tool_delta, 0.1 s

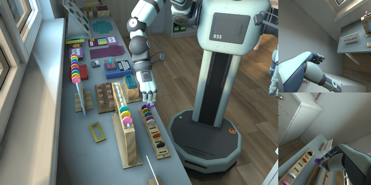R 28 488 566, 1 100 -5, 22 -5 -98, 0, tips 13 34 105, 13 47 105, 5 37 55, -8 34 50. L 340 323 448, 0 100 0, 39 0 92, 81, tips 13 10 103, 18 -89 104, 3 -89 105, -11 -90 102. Base. Camera 1395, -2 62 79, 100 3 0

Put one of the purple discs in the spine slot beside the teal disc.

R477513451500500500501t500507498i501493498m500500500r500501499 L500500500 B500500500
